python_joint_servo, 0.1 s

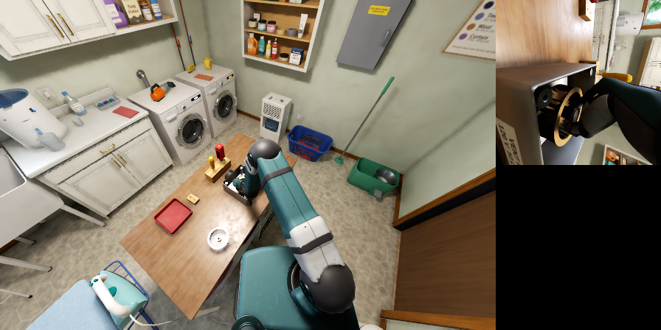R joints -27 66 106 -44 -63, 586 241 80, 66 -27 -71, 30 95 -9, 21, tips 15 22 125, 15 72 126, 7 44 69. Torso joints 869. Base. Camera 16 178 955, 63 4 -78, 6 -100 0
arm.servo_j([-0.470, 1.159, 1.844, -0.770, -1.103])
arm.gripper.move(0.021)
arm.move_thumb(0.015, 0.022, 0.125)
arm.move_index(0.015, 0.072, 0.126)
arm.move_middle(0.007, 0.044, 0.069)
torso.move(0.869)
base.move(0.000, 0.000, 0.000)

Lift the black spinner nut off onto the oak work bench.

arm.servo_j([-0.470, 1.110, 1.876, -0.753, -1.102])
arm.move_middle(0.006, 0.043, 0.073)
